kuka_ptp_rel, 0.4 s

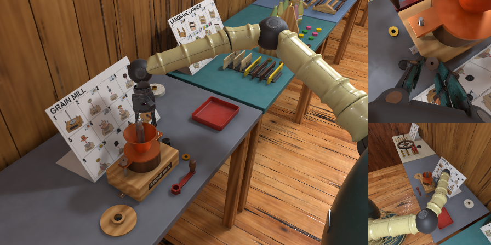R joints 114 39 56 81 -49 -76 -91, 838 -233 85, -16 27 -95, 87 50 0, 36. Torso joints 557. Base. Camera 398 615 903, 25 -73 -63, -95 -33 0

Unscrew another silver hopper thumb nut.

PTP_REL {A1 1.21, A2 -0.10, A3 -0.43, A4 -0.52, A5 0.49, A6 -0.87, A7 1.75}
